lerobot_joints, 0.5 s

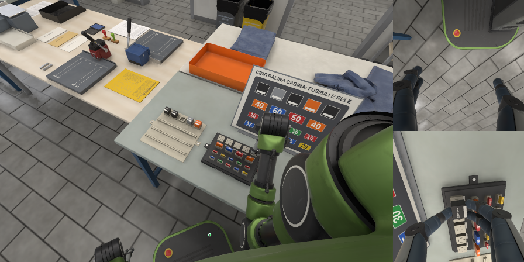R joints 31 -9 135 -10 -93 -165, 350 -401 881, -6 8 -100, -65 75 10, 22, tips 0 -18 144, 12 20 146, -12 20 146. L joints 10 -38 110 -12 -108 -16, 129 253 630, 4 2 -100, -99 11 -4, 126, tips 0 75 145, 12 -74 147, -12 -74 147. Torso joints 572. Base. Head -21 56. Camera 97 -26 1566, 52 -20 -83, -35 -94 0
{"right_j1.pos": 31.2, "right_j2.pos": -8.8, "right_j3.pos": 135.2, "right_j4.pos": -10.0, "right_j5.pos": -93.3, "right_j6.pos": -165.3, "right_grip.pos": 17, "right_thumb_x.pos": 0.0, "right_thumb_y.pos": -18.2, "right_thumb_z.pos": 144.0, "right_index_x.pos": 11.5, "right_index_y.pos": 20.5, "right_index_z.pos": 146.2, "right_middle_x.pos": -11.5, "right_middle_y.pos": 20.4, "right_middle_z.pos": 146.4, "left_j1.pos": 10.0, "left_j2.pos": -38.2, "left_j3.pos": 110.5, "left_j4.pos": -11.8, "left_j5.pos": -108.3, "left_j6.pos": -16.0, "left_grip.pos": 100, "left_thumb_x.pos": 0.0, "left_thumb_y.pos": 75.2, "left_thumb_z.pos": 145.4, "left_index_x.pos": 11.5, "left_index_y.pos": -74.1, "left_index_z.pos": 146.5, "left_middle_x.pos": -11.5, "left_middle_y.pos": -74.1, "left_middle_z.pos": 146.5, "t1.pos": 572.2, "forward.pos": 0.0, "left.pos": 0.0, "turn_left.pos": 0.0, "pan.pos": -20.7, "tilt.pos": 56.2}

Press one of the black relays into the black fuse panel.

{"right_j1.pos": 31.5, "right_j2.pos": -9.1, "right_j3.pos": 134.5, "right_j4.pos": -9.5, "right_j5.pos": -92.5, "right_j6.pos": -165.3, "right_grip.pos": 6, "right_thumb_x.pos": 0.0, "right_thumb_y.pos": 6.9, "right_thumb_z.pos": 132.0, "right_index_x.pos": 11.5, "right_index_y.pos": -1.8, "right_index_z.pos": 137.4, "right_middle_x.pos": -11.5, "right_middle_y.pos": -3.5, "right_middle_z.pos": 136.4, "left_j1.pos": 10.0, "left_j2.pos": -38.2, "left_j3.pos": 110.5, "left_j4.pos": -11.8, "left_j5.pos": -108.3, "left_j6.pos": -16.0, "left_grip.pos": 100, "left_thumb_x.pos": 0.0, "left_thumb_y.pos": 75.2, "left_thumb_z.pos": 145.4, "left_index_x.pos": 11.5, "left_index_y.pos": -74.1, "left_index_z.pos": 146.5, "left_middle_x.pos": -11.5, "left_middle_y.pos": -74.1, "left_middle_z.pos": 146.5, "t1.pos": 572.2, "forward.pos": 0.0, "left.pos": -0.1, "turn_left.pos": 0.0, "pan.pos": -20.7, "tilt.pos": 56.3}
